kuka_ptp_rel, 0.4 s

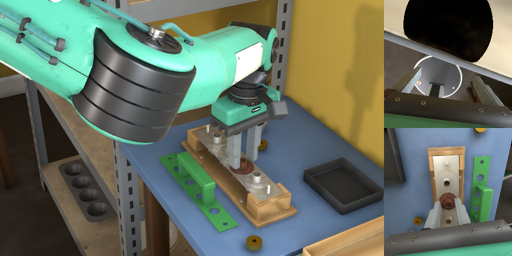R joints 50 59 -72 90 -110 73 -57, 561 -425 61, 0 0 -100, -100 4 0, 29. L joints 40 7 -64 108 43 -115 78, 421 -51 157, 0 0 -100, 0 -100 0, 110. Torso joints 720. Base. Camera -30 -1025 666, 52 65 -55, 78 -62 0

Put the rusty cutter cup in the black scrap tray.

R: PTP_REL {A1 -0.34, A2 -0.20, A3 -0.13, A4 -0.30, A5 -0.22, A6 -0.45, A7 -0.01}
